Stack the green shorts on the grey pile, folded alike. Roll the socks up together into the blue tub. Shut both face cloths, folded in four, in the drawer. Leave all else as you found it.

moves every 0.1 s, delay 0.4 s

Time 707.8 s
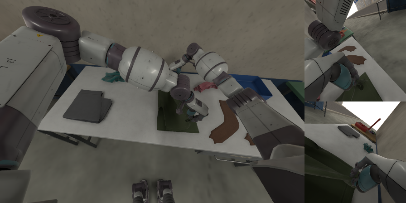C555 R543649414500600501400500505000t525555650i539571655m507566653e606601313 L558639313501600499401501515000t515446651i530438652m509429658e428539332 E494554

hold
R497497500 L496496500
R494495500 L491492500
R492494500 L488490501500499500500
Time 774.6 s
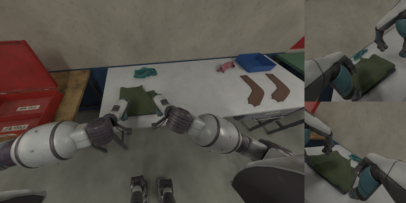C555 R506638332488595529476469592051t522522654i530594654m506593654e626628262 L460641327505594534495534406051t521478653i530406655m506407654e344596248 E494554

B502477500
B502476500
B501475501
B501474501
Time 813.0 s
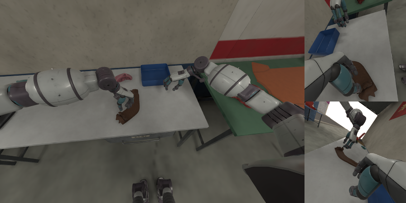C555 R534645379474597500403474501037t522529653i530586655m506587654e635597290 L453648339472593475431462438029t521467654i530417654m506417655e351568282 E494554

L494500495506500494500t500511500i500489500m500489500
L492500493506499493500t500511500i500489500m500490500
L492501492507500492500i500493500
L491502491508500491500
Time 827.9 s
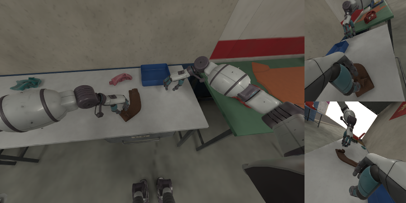C555 R534644379474597500403474501037t522529653i530586655m506587654e635597290 L449651335500600500426500432022t521463653i530421655m505421655e337568255 E494554

L494522495503500497500
L498523498502500498500
L501520501501500498500
L502515502
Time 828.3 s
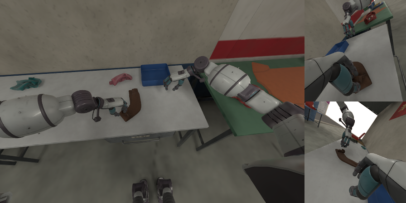C555 R534644379474597500403474501037t522529653i530586655m506587654e635597291 L446656333503600503426504432024t521464653i530420655m505420655e336568251 E494554

L501508502
hold
L500500500
hold
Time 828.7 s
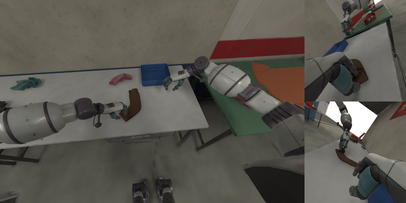C555 R534644379474597500403474501037t522529653i530586655m506587654e635597290 L445664332506600505427508433024t521464653i530420655m505420655e336572248 E494554

hold
L501503500
L501507500
L500507500
L500505500
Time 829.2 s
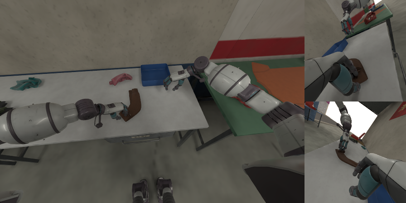C555 R534644379474597500403474501037t522529653i530586655m506587654e635597291 L445666332506600506427508433024t521464653i530420655m505420655e336573249 E494554

L500503500
L500502500
L500502501
hold
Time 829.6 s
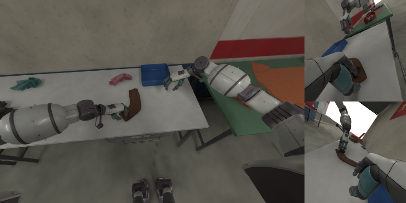C555 R534644379474597500403474501037t522529653i530586655m506587654e635597290 L446668332506600506427508433024t521464653i530420655m505420655e336574249 E494554

hold
L500501500i500499500m501500500
hold
L500502500m501500499
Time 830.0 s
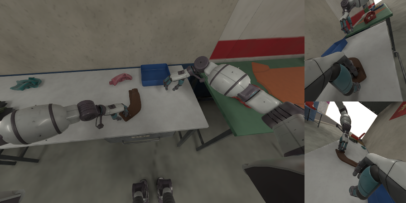C555 R534644379474597500403474501037t522529653i530586655m506587654e635597291 L446669332506600506427508433024t521464653i530420655m505420655e337575249 E494554

hold
Lm500499500
hold
L500502500
Lm499499500
hold
L500502501500500500500m499500501
Lm500500501
L500501500i500498501
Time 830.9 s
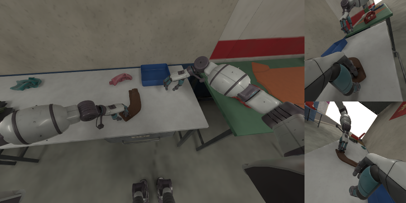C555 R534644379474597500403474501037t522529653i530586655m506587654e635597291 L446669332507600506427509433024t521464653i530420654m506420654e337575249 E494554

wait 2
Lt500497500i500502500m500503500
L500502501t500495500i500506500m500505500
L501502501t500495500m500505500
L501502501t500495500i500506500m500505500
L500501501t500496500i500506500m500505500
L500501501t500496500i500506500m500505500
L501501501t500495500i500506500m500505500
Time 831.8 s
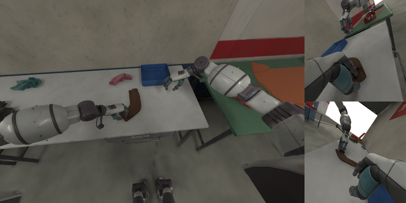C555 R534644379474597500403474501037t522529653i530586655m506587654e635597291 L446669333507600506427509433017t521461653i530423655m506423655e337575249 E494554

L501501501t500495500i500507500m500505500
L500502501t500495500i500507500m500505500
L500502501t500495500i500507499m500505500
Lt500495500m500506500
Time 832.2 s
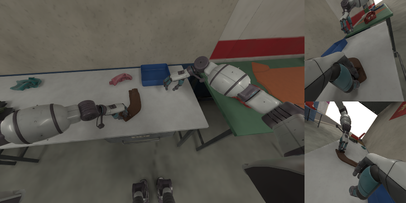C555 R534644379474597500403474501037t522529653i530586655m506587654e635597291 L446669333507600506427509433007t521456653i530430655m506429655e337575250 E494554

L500502500t500494500
Lt501491497i500507497m500502498
Lt502482493i499513495m501504497
Lt503475489i499519492m501507496
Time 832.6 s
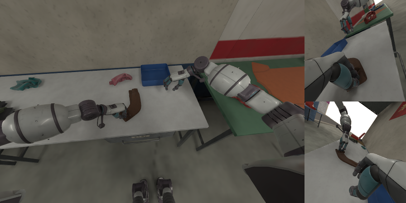C555 R534644379474597500403474501037t522529653i530586655m506587654e635597291 L447669333507600506427509433000t521451654i530436655m506436655e337576250 E494554

Lt503475490
hold
Li493510495
L500501500
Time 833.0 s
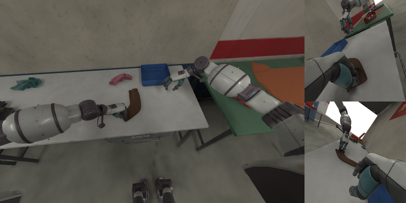C555 R534644379474597500403474501037t522529653i530586655m506587654e635597291 L447669333507600506427509432000t521448653i531436655m506439653e337576250 E494554

Li493512495
Li495514494
Lt505480492i497516493
hold
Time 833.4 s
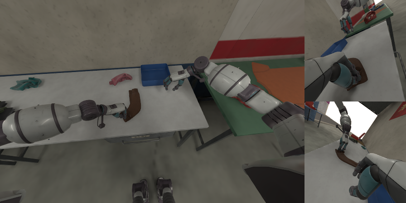C555 R534644379474597500403474501037t522529653i530586655m506587654e635597291 L447670333507600506427509432000t520444652i534441654m506439654e337576250 E494554

hold
hold
hold
hold
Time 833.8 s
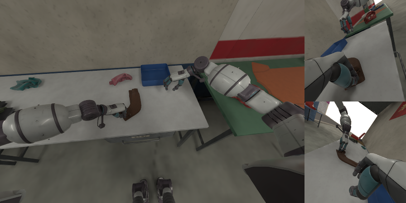C555 R534644379474597500403474501037t522529653i530586655m506587654e635597291 L447670333507600506427509433000t516445652i527438654m506437655e337576250 E494554

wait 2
L501498501498500502500
L501496502496500504500
L503493503495500506500
L504492504493500508500
L505490505492500509500
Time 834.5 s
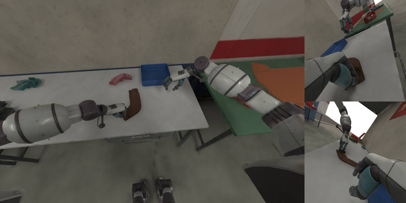C555 R534644379474597500403474501037t522529653i530586655m506587654e635597291 L447670333506600505427508432000t516445652i527438654m505437655e337576250 E494554

L506489506491500510500
L508489508490500511500
L509489509490500511500
L509491509491500510500
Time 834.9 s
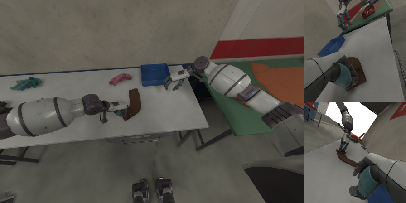C555 R534644379475597500403475501037t522529653i530586655m506587654e635597291 L447667334497600497427495432000t516445652i527438654m505437655e339575256 E494554

L509492508492500508500
L508494506494500507500t505504501i504497500m500498500
L506495506496500505500
L503498503497500503500t504505500i503497500m499497500
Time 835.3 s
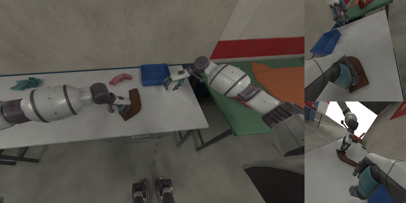C555 R534644379475597500403475501037t522529653i530586655m506587654e635597290 L450662337481597483429475434000t516445652i527438654m505437655e345574269 E494554

L501499501t502503500m499499500
Lt502500499i500501500
Lm500501500
Lt502492498i500506498m501503499
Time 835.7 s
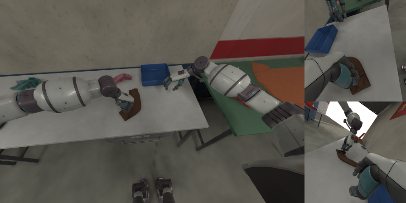C555 R534644379475597500403475501037t522529653i530586655m506587654e635597290 L453659339473593475431464437000t518445652i531436654m505436654e352574280 E494554

L498500498502500498500t502497499i500502499m501500499
L496500496504500496500t501509501i500490501m500490501
L493499494506500494500t501521501i500482502m499483501
L492498492508500491500t500522501i500481501m500484500e482495472
L491499491509500489500t500515500i500487499m501488499
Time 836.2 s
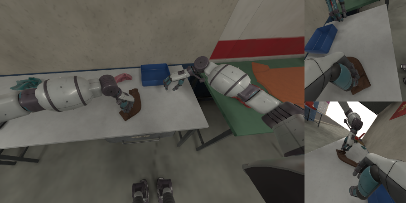C555 R534644379474597500403474501037t522529653i530586655m506587654e635597291 L453659339473593475432463437000t519448652i531435655m505435655e353574281 E494554

L490500490511500488500t500506500i499494499m501494500
L490500491512500487500
L491500492513500486500i499500500
L494502493512500487500t501500501
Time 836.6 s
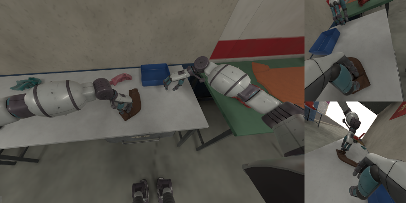C555 R534644379474597500403474501037t522529653i530586655m506587654e635597290 L451659337481597483429474434024t520464653i531420656m505420655e347573272 E494554

L496505495510500489500t501499501
L497509498507500492500
L498513499505500494500
L499515499504500496500
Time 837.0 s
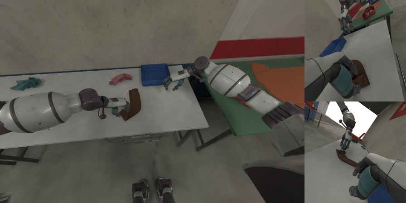C555 R534644379474597500403474501037t522529653i530586655m506587654e635597290 L448659334499600500426499432035t520470653i530414655m506415655e338572255 E494554

L499514499503500497500
L500509500502500498500
L500504500
hold
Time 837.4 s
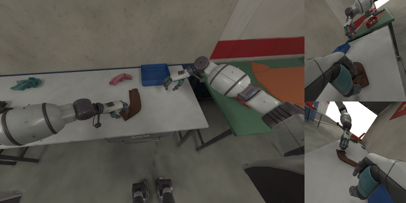C555 R534644379474597500403474501037t522529653i530586655m506587654e635597291 L447662334512599511427517433034t521469654i530414655m506414655e335573246 E494554

hold
hold
L500502500
L501506501
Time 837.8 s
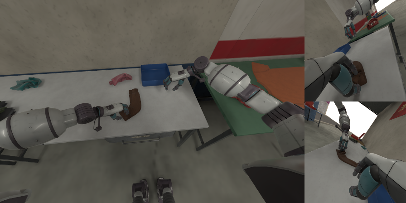C555 R534644379474597500403474501037t522529653i530586655m506587654e635597291 L447666333515598514428521434034t521469654i530414655m506414655e335575244 E494554

L502508501
L501507501
L500504501
L500503501
L501503500
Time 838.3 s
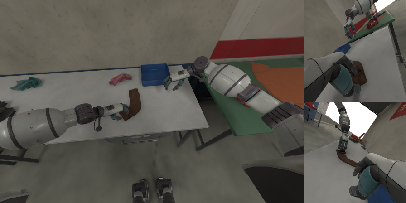C555 R534644379474597500403474501037t522529653i530586655m506587654e635597291 L447667334515598514428521434034t521469654i530414655m506414655e336576244 E494554

L501504500
hold
Lt501500500
L500503500
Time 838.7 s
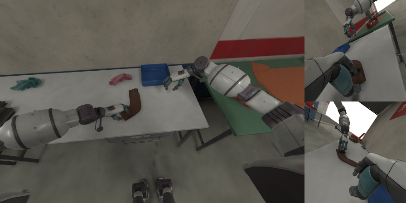C555 R534644379474597500403474501037t522529653i530586655m506587654e635597291 L447669334515598514428521434034t521469654i530414655m506415655e336577245 E494554

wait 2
Lt502501500
Lm501500500
Lm501500499
hold
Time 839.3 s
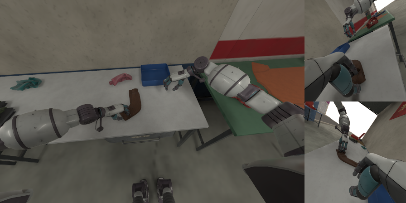C555 R534645379474597500403474501037t522529653i530586655m506587654e635597291 L447670334515598514428520434034t521469653i530414655m506414655e336577245 E494554

Lt502501500
hold
Lm499500500
hold
Lt501499501i500505500m500502501
L501503501501500498500t500497501i500507500m500504501
L502503501t500496500i500507499m500504500
L501504501501500498500t500495500i500507500m500506500
L502503502t500495500i500506500m500505500
L501503502502500498500i500505500m500505500
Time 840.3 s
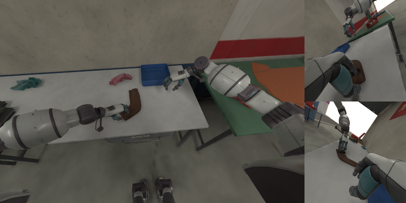C555 R534644379474597500403474501037t522529653i530586655m506587654e635597291 L447670334515598514428521434032t521469653i530417655m506415655e336577245 E494554

L501503502t500496500i500507499m500505500
L501503501501500499500t500496500i500506500m500505500
L501503501501500498500t500496500i500506500m500505500
L501503501502500498500t500496500i500506500m500505500
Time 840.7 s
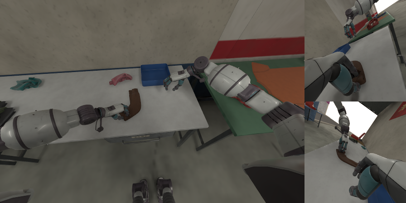C555 R534644379474597500403474501037t522529653i530586655m506587654e635597291 L448670334517597515428523434021t521464653i530424655m506421655e336578245 E494554

L501504501t500495500i500507499m500506500
L501504501501500499500t500495500i500507499m500506500
L501504501501500498500t500495500i500507499m500506499
Lt500498499i500502499m500507499
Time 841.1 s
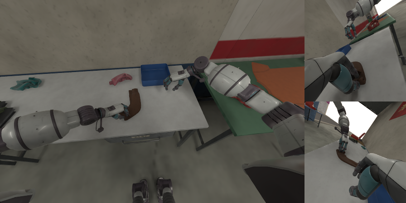C555 R534644379474597500403474501037t522529653i530586655m506587654e635597291 L449670335520596517429526435009t521459653i530431655m506428655e337579244 E494554

L501504500501500499500m500507499
Lt500496499i499503499m500501499
Lt502483495i499511496m501504497
Lt504469489i499519492m501508495
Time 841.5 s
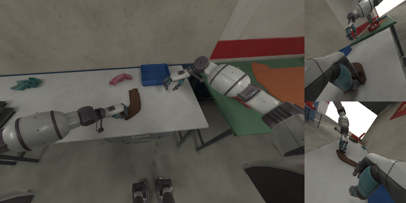C555 R534644379474597500403474501037t522529653i530586655m506587654e635597291 L449670336522596519429529435002t521457654i530435656m506433655e337580244 E494554

L500503500t505459482i498527487m501512493
Lm501511494
hold
hold
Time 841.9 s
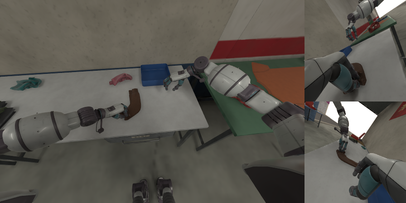C555 R534645379474597500403474501037t522529653i530586655m506587654e635597291 L449670336522595520430530436000t521457654i530438655m506435654e337580243 E494554

hold
L500500501498500502500
L501499502496500504500
L501499503494500506500
L502497504493500507500
L502495505492500509500
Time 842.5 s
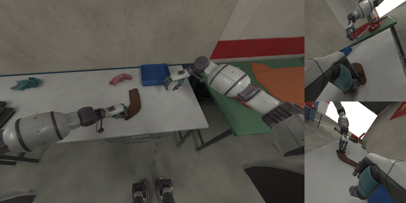C555 R534644379474597500403474501037t522529653i530586655m506587654e635597291 L449670336522595520430530436000t521456654i530438655m507437653e337580243 E494554

L503494506491500510500
L505493506490500511500
L505493506489500511500
L506493506490500511500
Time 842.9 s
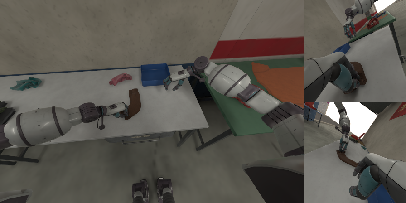C555 R534644379474597500403474501037t522529653i530586655m506587654e635597291 L450669337515598513428520434000t521456654i530438655m507438653e338578249 E494554

L507494506491500511500
L507495505491500510500
L506495504492500508500
L505496504494500506500t505460482
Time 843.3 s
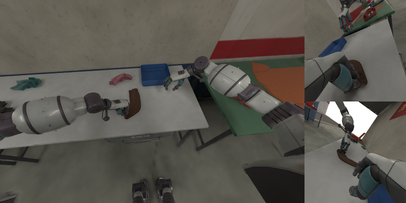C555 R534644379475597500403475501037t522529653i530586655m506587654e635597291 L451666338502600501426502432000t521456654i530438655m507439653e341577260 E494554

L504498503496500505500e509496518
L502498502498500503500
L501499501
hold
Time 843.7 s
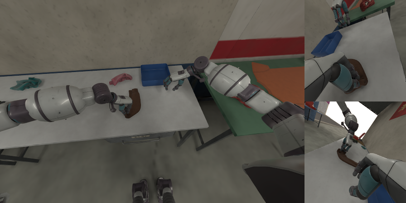C555 R534644379475597500403475501037t522529653i530586655m506587654e635597290 L453664340486598486428480434000t521456654i530438655m507439653e347576271 E494554

hold
hold
hold
hold
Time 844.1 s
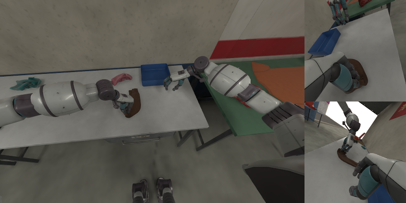C555 R534644379474597500403474501037t522529653i530586655m506587654e635597290 L453662341481597482429474435000t521456654i530438655m507439653e349575276 E494554

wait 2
L501498501498500502500
L503495502496500504500
L504494503494500506500
L504494504494500507500
L505493504493501508500
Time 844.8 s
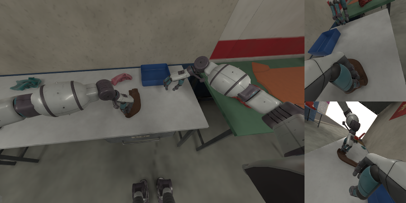C555 R534644379474597500403474501037t522529653i530586655m506587654e635597290 L453663341481597482429474435000t521456654i530438655m507439653e350575276 E494554

L506494504492501509500
L506497506491500510500
L508499507490500511500
L509502508489500512500
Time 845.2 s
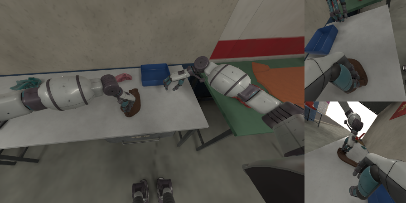C555 R534644379475597500403475501037t522529653i530586655m506587654e635597290 L455660341473593475432463437000t521456654i530438655m507439652e354574282 E494554

L510503509489500512500
L510505508490500512500
L509505509490500511500
L509506508491500510500m500508496e534499525
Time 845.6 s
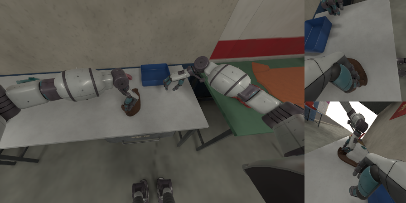C555 R534644379475597500403475501037t522529653i530586655m506587654e635597290 L457658343459583463438445444000t521456654i530438655m507439652e363573294 E494554

L508507507492500509500
L507507507493501508500
L507509505494501507500
L506508505495500506500
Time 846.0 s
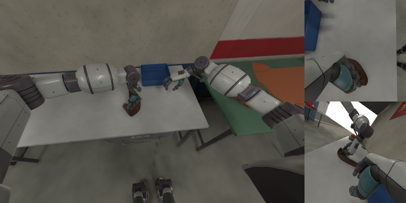C555 R534644379475597500403475501037t522529653i530586655m506587654e635597290 L460660346447568450449427454000t521456654i530438655m507439652e378574307 E494554

L505507504496500505500
hold
L501501501
hold
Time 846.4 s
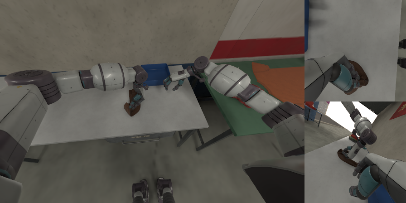C555 R534644379475597500403475501037t522529653i530586655m506587654e635597290 L463663349439556444458417462000t521456654i530438655m506440652e390575314 E494554

hold
L501501502500498501500
L502502504499496501500
L504503506499494501500
